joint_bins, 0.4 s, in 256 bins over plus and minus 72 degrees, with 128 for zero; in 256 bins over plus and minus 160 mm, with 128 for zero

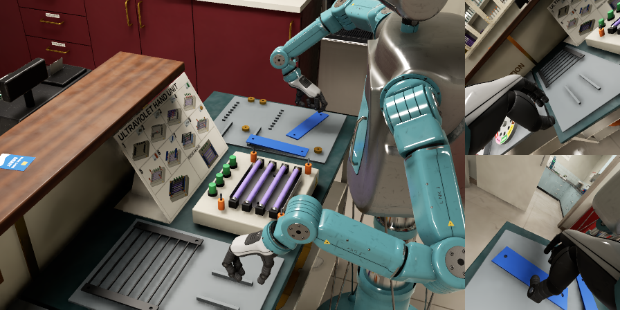R joints 71 69 -106 73 106 -86 -148, 270 -517 69, -9 -15 -98, -87 49 0, 35, tips 16 12 111, 15 81 112, 6 44 74. L joints -24 48 36 124 62 -72 -5, 349 440 203, 0 0 -100, -98 18 0, 30, tips 15 -24 124, 23 -69 125, 7 -70 125. Torso joints 360. Base. Camera 227 1266 1070, 15 -81 -56, -99 -17 -2

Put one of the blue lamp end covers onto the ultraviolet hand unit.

123 124 128 121 129 131 125 95 128 128 128 128 128 128 128 128 128 128 128 128 128 128 128 128 79 128 128 128 128 128 128 128 128 128 128 128 128 128
